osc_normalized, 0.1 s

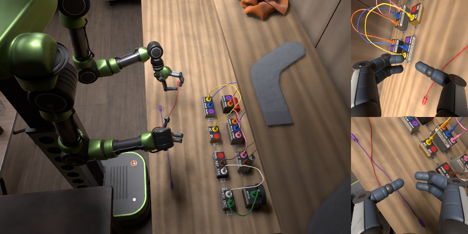R 431 -100 155, 50 39 -77, 82 -51 27, 20, tips 0 -19 129, 12 18 131, -12 19 131. L 485 192 156, 72 -39 -58, -66 -13 -74, 21, tips 0 19 129, 12 -18 131, -12 -19 131. Base. Camera 373 -770 1284, 5 57 -82, 100 -10 0

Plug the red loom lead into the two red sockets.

[-0.087, 0.019, -0.099, -0.144, 0.046, 0.042, 0.67, 0.000, 0.000, 0.000, 0.000, 0.000, 0.000, 0.000, 0.000, 0.000, 0.000, 0.134, -0.099, 0.115, 0.104, -0.019, 0.67, 0.000, 0.000, 0.000, 0.000, 0.000, 0.000, 0.000, 0.000, 0.000, 0.000, 0.000, 0.000]
